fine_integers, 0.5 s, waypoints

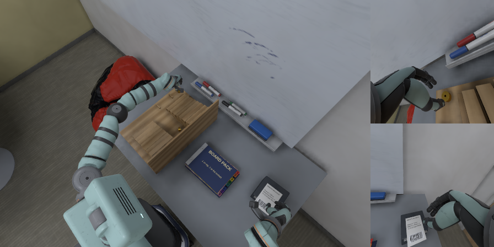R 548 -300 1035, 32 39 -87, 77 -64 0, 13, tips 12 26 104, 18 52 105, 3 52 105. L 755 443 816, 4 2 -100, -86 -50 -4, 35, tips 13 -15 105, 20 -63 105, 6 -63 105. Base. Camera 307 -203 1872, 26 37 -89, 72 -69 -8
54804,-30023,103514,-25689,-12041,-6843,1313,1239,2649,10442,1752,5238,10529,328,5207,10542,75511,44345,81571,-26905,15488,-324,3540,1278,-1539,10464,1986,-6331,10539,558,-6347,10530,0,0,0

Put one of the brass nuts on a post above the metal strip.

54827,-30005,103509,-25690,-12043,-6844,1289,1253,2681,10402,1750,5256,10534,332,5230,10514,75750,44593,77192,-26910,15474,-330,3498,1275,-1621,10463,1985,-6249,10539,558,-6277,10527,7,15,0
